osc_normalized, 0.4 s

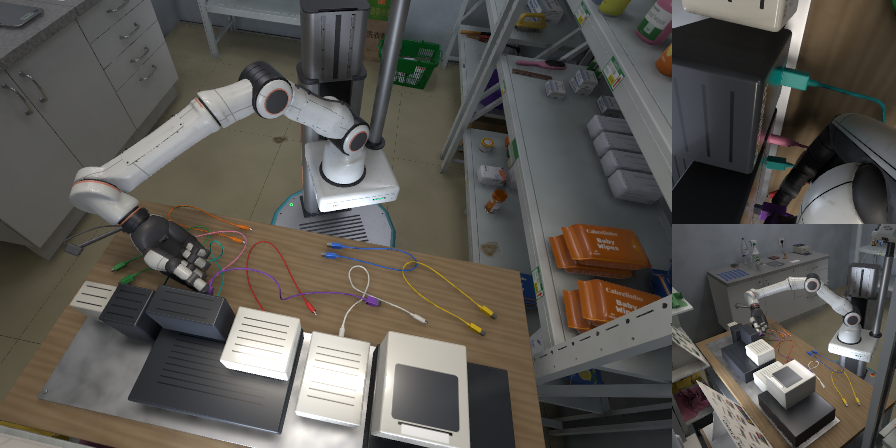R 515 -448 109, 73 68 -7, -13 4 -99, 0, tips 22 53 176, 23 80 177, 9 64 89, -15 61 79, -31 59 72. Base. Camera 866 -269 810, -54 18 -82, 23 97 5

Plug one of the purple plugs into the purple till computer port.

[0.026, -0.009, 0.003, 0.000, 0.000, 0.000, 1.00, 0.000, 0.000, 0.000, 0.000, 0.000, 0.000, 0.000, 0.000, 0.000, 0.000, 0.000, 0.000, 0.000, 0.000, 0.000, 0.000, 0.000, 0.000]
